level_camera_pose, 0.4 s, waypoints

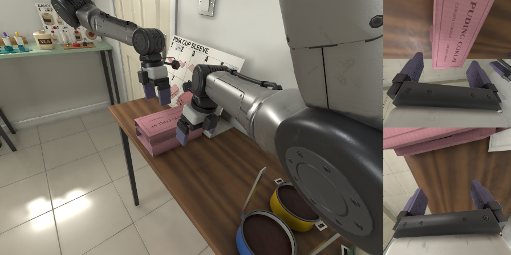R 39 327 418, -10 99 13, 79 0 61, 94. L -94 291 553, 14 97 -18, 60 -22 -77, 94. Base. Camera 441, 5 59 80, 100 -8 0
R510582355490599513579500561094 L476573388514597482560478423094 B500500500

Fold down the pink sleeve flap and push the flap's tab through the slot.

done
